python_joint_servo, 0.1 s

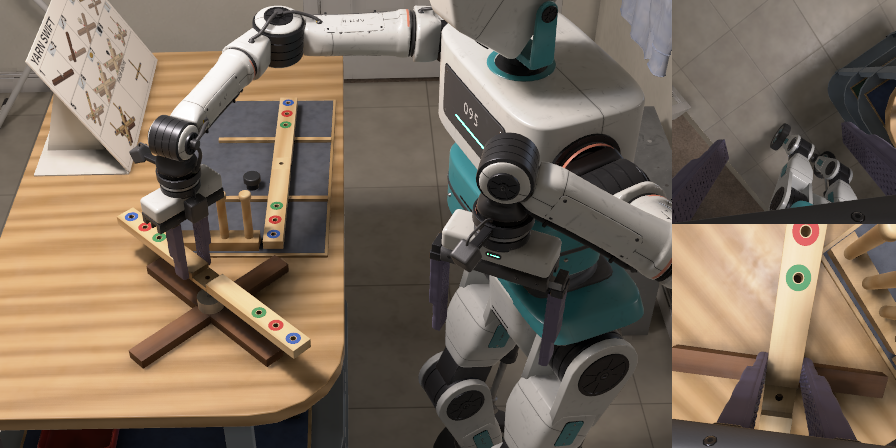R joints 94 19 -98 63 -83 86 -70, 580 -136 89, 0 0 -100, -92 -40 0, 36. L joints 169 74 -132 111 -60 115 -102, 310 391 321, 0 0 -100, 67 -74 0, 128. Torso joints 380. Base. Camera 789 1193 1287, -25 -72 -65, -94 35 -3
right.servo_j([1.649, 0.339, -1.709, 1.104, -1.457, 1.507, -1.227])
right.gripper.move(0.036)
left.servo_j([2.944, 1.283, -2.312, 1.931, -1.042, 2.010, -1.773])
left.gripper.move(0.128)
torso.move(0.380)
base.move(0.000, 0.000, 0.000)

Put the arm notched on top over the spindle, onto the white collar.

right.servo_j([1.640, 0.340, -1.711, 1.106, -1.461, 1.498, -1.227])
right.gripper.move(0.025)
left.servo_j([2.945, 1.284, -2.312, 1.932, -1.042, 2.011, -1.773])
